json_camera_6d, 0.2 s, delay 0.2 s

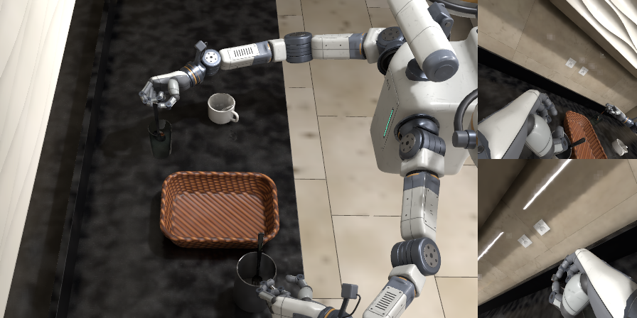R -225 -132 1752, -22 86 -47, -98 -21 8, 2, tips 18 34 106, 18 57 108, 7 45 63, -10 43 56, -22 42 51. L 82 247 1367, -23 -47 85, 97 -15 18, 12, tips 17 -28 107, 17 -66 108, 6 -44 74, -10 -41 66, -21 -39 59. Camera 1457, 6 -65 -75
{"right": {"position": [-0.225, -0.132, 1.752], "rotation": [0.031, -0.474, -0.880, -0.975, -0.207, 0.077], "gripper": 0.002, "thumb": [0.018, 0.034, 0.106], "index": [0.018, 0.057, 0.108], "middle": [0.007, 0.045, 0.063], "ring": [-0.010, 0.043, 0.056], "little": [-0.022, 0.042, 0.051]}, "left": {"position": [0.082, 0.247, 1.367], "rotation": [-0.043, -0.869, -0.493, 0.972, -0.150, 0.180], "gripper": 0.012, "thumb": [0.017, -0.028, 0.107], "index": [0.017, -0.066, 0.108], "middle": [0.006, -0.044, 0.074], "ring": [-0.010, -0.041, 0.066], "little": [-0.021, -0.039, 0.059]}}

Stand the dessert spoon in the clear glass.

{"right": {"position": [-0.226, -0.116, 1.771], "rotation": [0.031, -0.471, -0.881, -0.975, -0.207, 0.076], "gripper": 0.001, "thumb": [0.019, 0.051, 0.096], "index": [0.022, 0.042, 0.098], "middle": [0.007, 0.045, 0.063], "ring": [-0.010, 0.043, 0.055], "little": [-0.021, 0.041, 0.052]}, "left": {"position": [0.082, 0.247, 1.366], "rotation": [-0.043, -0.869, -0.493, 0.972, -0.150, 0.181], "gripper": 0.012, "thumb": [0.017, -0.027, 0.107], "index": [0.017, -0.066, 0.108], "middle": [0.006, -0.044, 0.074], "ring": [-0.010, -0.041, 0.065], "little": [-0.021, -0.040, 0.059]}}
